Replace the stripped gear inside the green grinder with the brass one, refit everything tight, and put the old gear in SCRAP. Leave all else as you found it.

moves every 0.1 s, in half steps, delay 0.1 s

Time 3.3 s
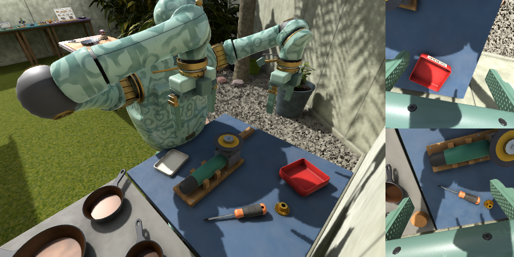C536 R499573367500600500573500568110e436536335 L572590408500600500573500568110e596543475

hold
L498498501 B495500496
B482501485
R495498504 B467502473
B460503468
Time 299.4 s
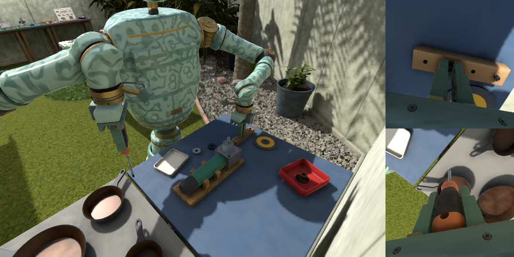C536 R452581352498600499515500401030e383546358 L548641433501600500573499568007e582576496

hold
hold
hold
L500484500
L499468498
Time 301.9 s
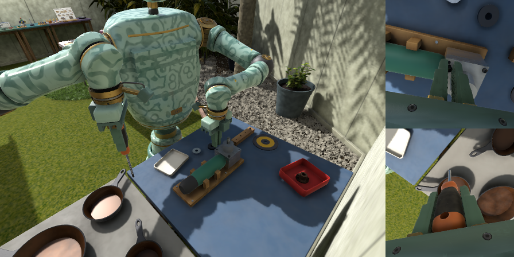C536 R452581352498600499515500401030e383546358 L517624398501600500573500568007e565570452

L500512500
L500510500
L500508500
L499510503
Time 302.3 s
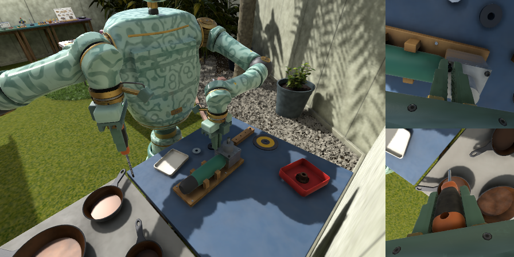C536 R452581352498600499515500401030e383546358 L517627398501600500573500568007e564572452

L499512503
hold
L500506500
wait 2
L500502500
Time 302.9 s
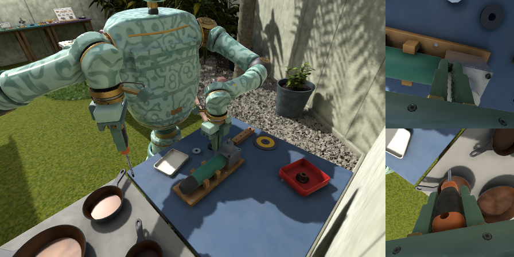C536 R452581352498600499515499401030e383546358 L517628398501600500573500568007e564573452

L500498500
L500490500
L501480502
L501480502
L500488500
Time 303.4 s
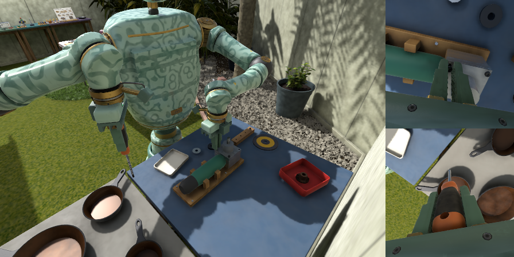C536 R452581352498600499515500401030e383546358 L517625398501600500573500568007e565570452

L500494500
hold
hold
L499502503
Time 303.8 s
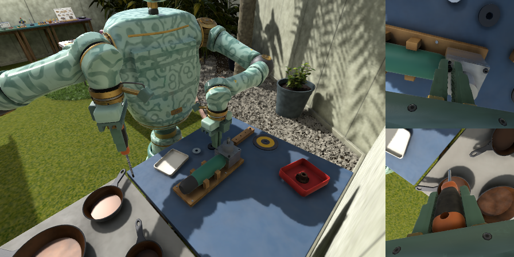C536 R452581352498600499515500401030e383546358 L517624398501600500573500568007e565570452

L499504503
L500506500
L500508500
L498510501
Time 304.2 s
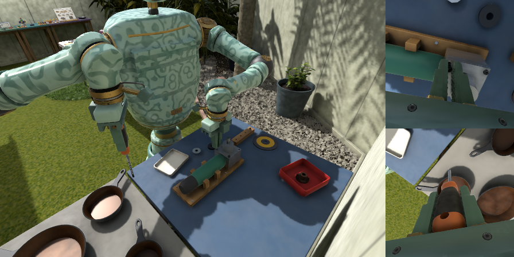C536 R452581352498600499515500401030e383546358 L517626398501600500573500568007e565571452

L498508501
L500506500
L501504502
L501506502
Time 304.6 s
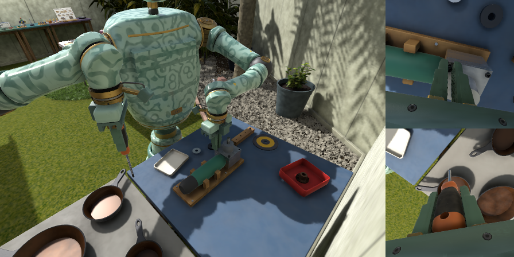C536 R452581352498600499515500401030e383546358 L517628398501600500573499568007e564572452

L500508500
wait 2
L499500503
hold
L498500501500500500510
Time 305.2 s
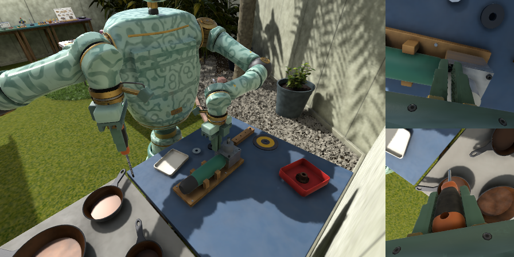C536 R452581352498600499515500401030e383546358 L517629398501600500573500568007e564573452

hold
hold
hold
L501498502
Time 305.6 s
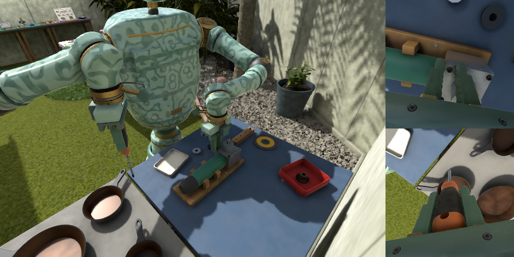C536 R452581352498600499515500401030e383546358 L517629398501600500573499568017e564573452

L501490502
L500482500e502496499
L500472500
L501464502
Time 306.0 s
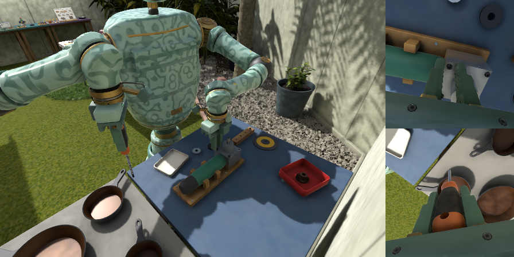C536 R452581352498600499515500401030e383546358 L517626398501600500573500568017e564572452

L510466509
L518476521
L536486540
L553496557
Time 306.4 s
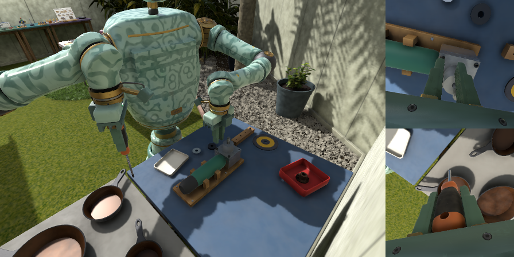C536 R452581352498600499515500401030e383546358 L520620401501600500573500568017e568567453

L563502566e549506576
L566508569
L569516570
L569524570
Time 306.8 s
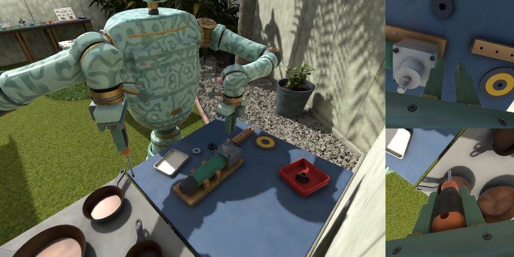C536 R452581352498600499515500401030e383546358 L536622417501600499573500568017e580568475

L567528571
L567526571
L567526571
L566528569
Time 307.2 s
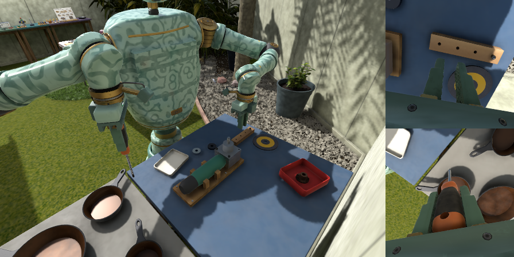C536 R452581352498600499515500401030e383546358 L549627431500600500573500568017e585569491

L558528559
L546528549
L528526530
L514524514
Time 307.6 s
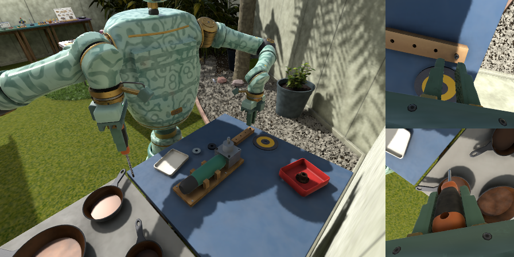C536 R452581352498600499515500401030e383546358 L561633444500600500573500568017e586568509

L504518505
L500512500
hold
L498502501
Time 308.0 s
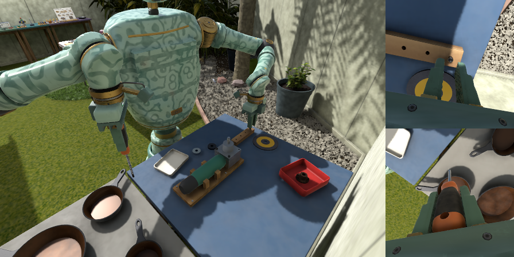C536 R452581352498600499515500401030e383546358 L562637444501600500573499568017e585569511

hold
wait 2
L501500502
L501510502
L501520502
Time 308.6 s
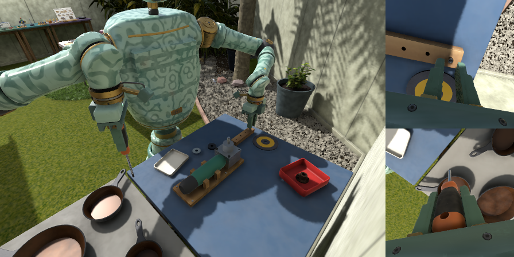C536 R452581352498600499515500401030e383546358 L562637444501600500573499568017e585569511

L500518500
L500512500
L498506501
hold
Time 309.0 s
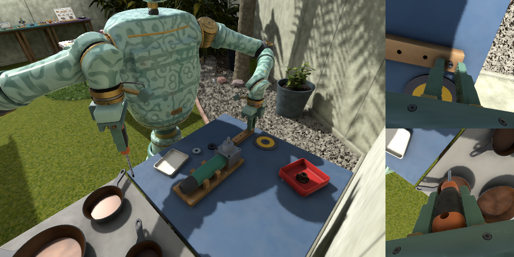C536 R452581352498600499515500401030e383546358 L562641444501600500573499568017e584571511

hold
L500498500500500500483
hold
hold
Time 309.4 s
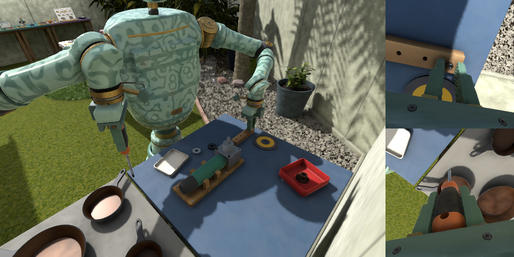C536 R452581352498600499515500401030e383546358 L562641444501600500573499568008e584571511

hold
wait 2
L501488502
L500476500
L494472489
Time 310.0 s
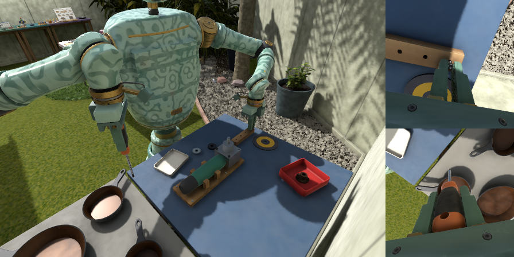C536 R452581352498600499515500401030e383546358 L562639444501600500573499568007e584571511

L487474475
L476476451
L468478431
L461476418e491516412
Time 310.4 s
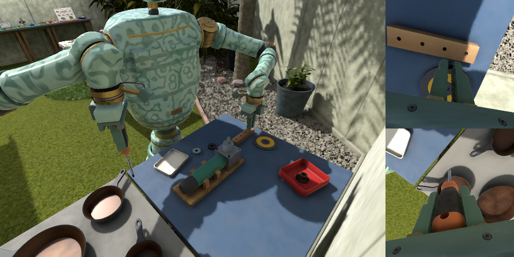C536 R452581352498600499515499401030e383546358 L558634436501600500573499568007e585570505

L457476413
L457478413
L457478412
L457476413
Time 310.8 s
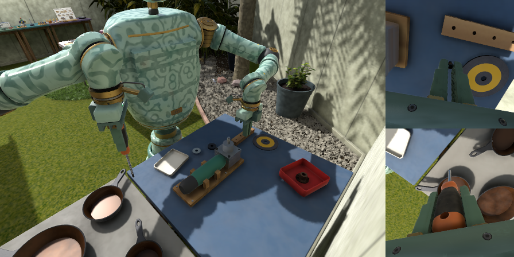C536 R452581352498600499515499401030e383546358 L549629417501600501573499568007e582572484

L460476415
L464480426
L472484442
L483486466
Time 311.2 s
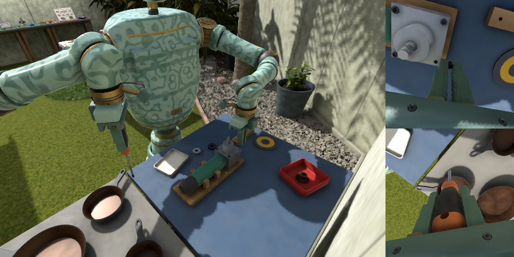C536 R452581352498600499515500401030e383546358 L541625400501600501573499568007e575570465

L493490486
L499496496
L500500500
hold
hold
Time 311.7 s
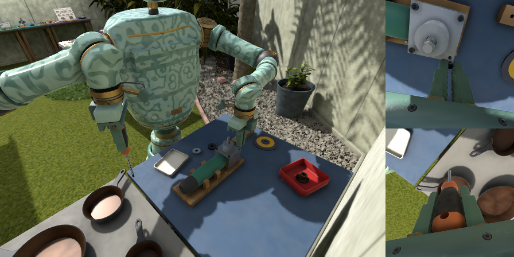C536 R452581352498600499515500401030e383546358 L539623396501600500573499568007e572569460

L500506500
L498512501
L498512501
L499512503
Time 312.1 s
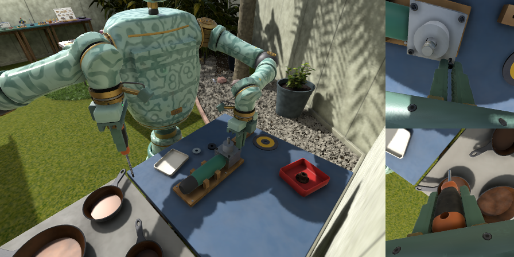C536 R452581352498600499515500401030e383546358 L539625396501600500573499568007e572569460

L501510502
L501508502
hold
L498502501
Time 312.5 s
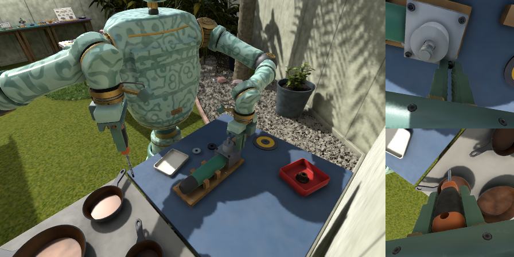C536 R452581352498600499515500401030e383546358 L539627396501600500573499568007e572571460

L500506500
L501510502
hold
hold
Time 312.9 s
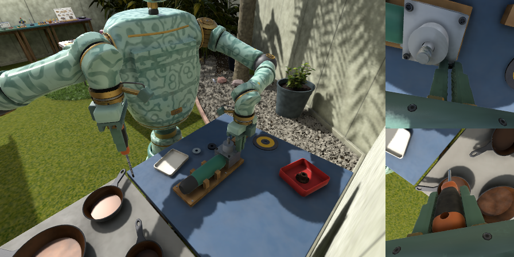C536 R452581352498600499515500401030e383546358 L539629396501600500573499568007e571572460

L498500501
hold
hold
hold
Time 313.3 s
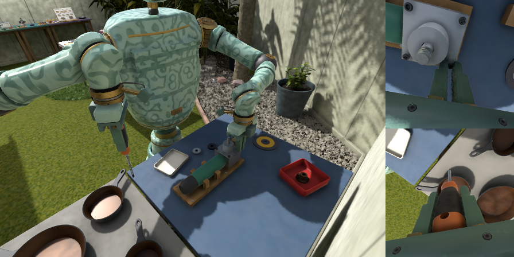C536 R452581352498600499515500401030e383546358 L539629396501600500573499568007e571572460

L498498501500500500510
L498498501500500500509
hold
hold
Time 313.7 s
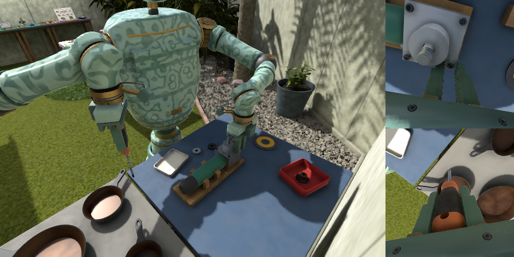C536 R452581352498600499515500401030e383546358 L539629396501600500573499568016e571572460

R508500505500498500500 L501496502
R523500511500492500500 L501490502
R546502521500484500500 L500486500
R574502532500476500500 L500482500
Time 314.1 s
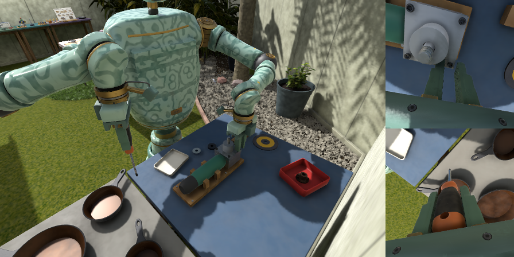C536 R456581353498600499519500402030e386546357 L539628396501600500573499568016e572571460

R591504539500470500500 L505484507e505498507
R599504542499468498500 L511488517
R599504542499468498500 L522492537
R599504542499468498500 L534492556
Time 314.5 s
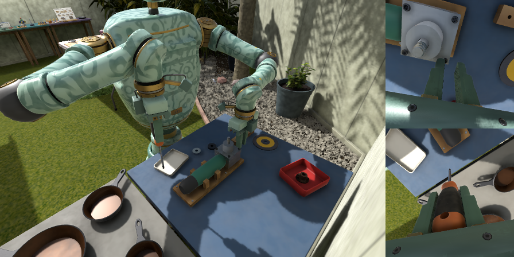C536 R479583363498600499544500410030e411548352 L541624400501600500573499568016e575570464

R599504542501468497500 L544494571
R600504544501468497500 L551492579
R600504544499468498500 L553492585
R599504542499468498500 L553494585
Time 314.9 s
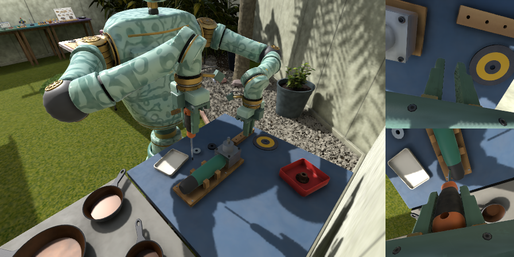C536 R498584371498600499562500421030e429549353 L551623415501600499573500568016e581568477

R599506542499466498500 L553494585
R599506542499468498500 L553492585
R587508540499472498500e586524549 L547492576500500500500e508488591
R568514533499478498500 L538494563
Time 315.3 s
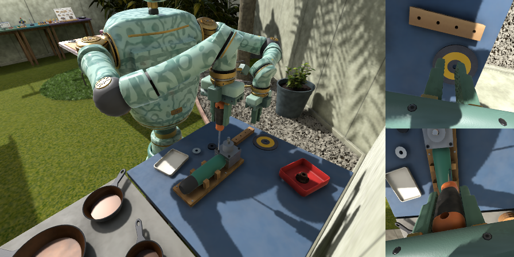C536 R519585380498600499579500439030e451552361 L562621433501600499573500568016e587565499

R545522524499484498500 L527494545
R523528515499492498500 L513494523
R508528510 L503498509
R500522506 L501502502
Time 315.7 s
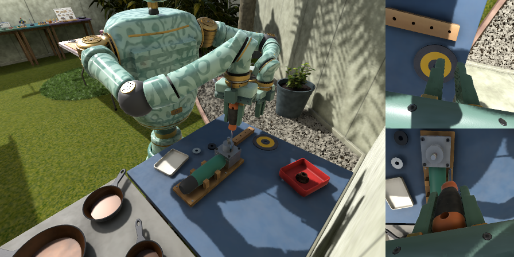C536 R528590385499600498585500447030e462558369 L567620441501600499573500568016e587563511

R500512504
R498504501
R498500501
hold
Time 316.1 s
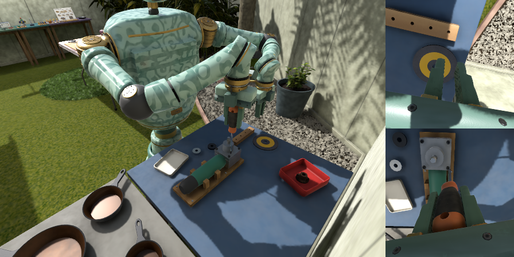C536 R528593386499600498585500447030e462560369 L568621441501600500573500568016e587563511

L500500500
R498504501
R494512502
R492518503501500502500
R496518501
